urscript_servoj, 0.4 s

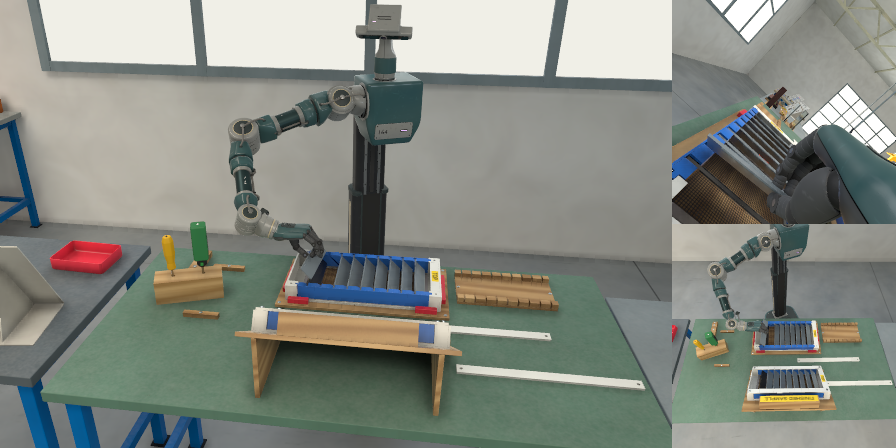R joints 33 77 -62 76 -16 65 59, 452 -346 102, 25 48 -84, 20 82 53, 0, tips 15 31 125, 21 43 118, 5 43 114, -13 68 122, -28 70 109. Torso joints 800. Base. Camera 1923 -676 926, -87 23 -43, 26 97 0
servoj([0.5804, 1.3398, -1.0881, 1.3219, -0.2708, 1.1395, 1.0283])
rq_move(255)
set_thumb([0.015, 0.031, 0.125])
set_index([0.021, 0.043, 0.118])
set_middle([0.005, 0.043, 0.114])
set_ring([-0.013, 0.068, 0.122])
set_little([-0.028, 0.070, 0.109])
set_torso([0.800])
set_base([0.000, 0.000, 0.0000])

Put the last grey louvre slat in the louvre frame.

servoj([0.6003, 1.3040, -1.0970, 1.2930, -0.3053, 1.1583, 1.0761])
rq_move(254)
set_thumb([0.017, 0.049, 0.119])
set_index([0.020, 0.038, 0.115])
set_middle([0.005, 0.035, 0.108])
